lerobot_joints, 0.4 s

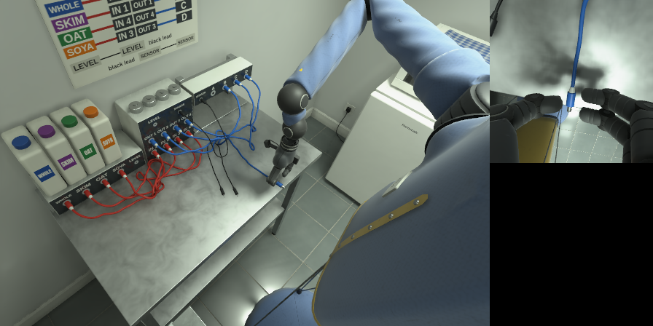R joints 95 49 -125 138 -65 -21 -97, 448 -250 44, 0 0 -100, 2 -100 0, 24, tips 0 -24 159, 15 23 160, -15 22 160. Torso joints 801. Base. Camera 244 391 898, 31 -55 -77, -80 -59 10
{"j1.pos": 95.0, "j2.pos": 48.9, "j3.pos": -125.5, "j4.pos": 138.4, "j5.pos": -65.2, "j6.pos": -21.2, "j7.pos": -97.3, "grip.pos": 15, "thumb_x.pos": 0.0, "thumb_y.pos": -23.6, "thumb_z.pos": 158.7, "index_x.pos": 15.2, "index_y.pos": 22.5, "index_z.pos": 159.8, "middle_x.pos": -15.2, "middle_y.pos": 22.4, "middle_z.pos": 159.7, "t1.pos": 800.6, "forward.pos": 0.0, "left.pos": 0.0, "turn_left.pos": 0.0}

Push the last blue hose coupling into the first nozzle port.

{"j1.pos": 91.7, "j2.pos": 48.7, "j3.pos": -125.6, "j4.pos": 134.4, "j5.pos": -63.4, "j6.pos": -19.6, "j7.pos": -99.6, "grip.pos": 15, "thumb_x.pos": 0.0, "thumb_y.pos": -24.1, "thumb_z.pos": 158.5, "index_x.pos": 15.2, "index_y.pos": 23.1, "index_z.pos": 160.2, "middle_x.pos": -15.2, "middle_y.pos": 22.1, "middle_z.pos": 159.6, "t1.pos": 800.5, "forward.pos": 0.0, "left.pos": 0.0, "turn_left.pos": 0.0}
